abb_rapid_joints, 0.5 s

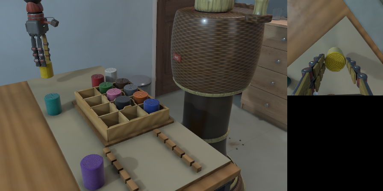R joints 22 54 26 51 0 48 8, 735 -278 901, 1 0 -100, -50 -87 0, 54. Torso joints 366. Base. Camera 757 877 1257, -36 -81 -45, -91 41 0
MoveAbsJ [21.6,54.4,26.0,50.6,0.3,48.3,8.2], vmax, fine, tool0;
g_MoveTo 54.4;
Set_torso [366.3];
Set_base [0.0,0.0,0.0];

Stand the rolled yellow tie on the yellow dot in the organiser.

MoveAbsJ [15.1,38.7,33.1,65.8,0.2,42.2,14.7], vmax, fine, tool0;
g_MoveTo 49.6;
